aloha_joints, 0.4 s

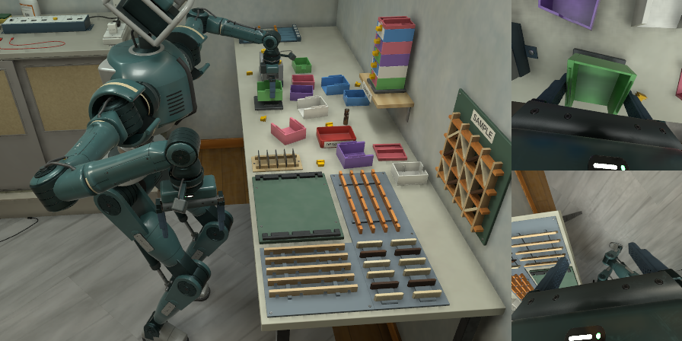R joints 108 90 -86 104 -84 111 -101, 343 -488 246, 0 0 -100, -90 -43 -1, 110. L joints 91 108 -102 108 87 -80 18, 271 545 69, 1 -1 -100, 29 -96 1, 91. Torso joints 361. Base. Camera 684 -1199 960, -22 78 -59, 97 26 -1
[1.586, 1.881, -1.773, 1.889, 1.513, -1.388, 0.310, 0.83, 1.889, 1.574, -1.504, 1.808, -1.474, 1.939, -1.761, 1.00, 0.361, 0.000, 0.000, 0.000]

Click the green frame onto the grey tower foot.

[1.577, 1.880, -1.787, 1.882, 1.509, -1.364, 0.321, 0.78, 1.889, 1.574, -1.504, 1.808, -1.474, 1.939, -1.761, 1.00, 0.361, 0.000, 0.000, 0.000]
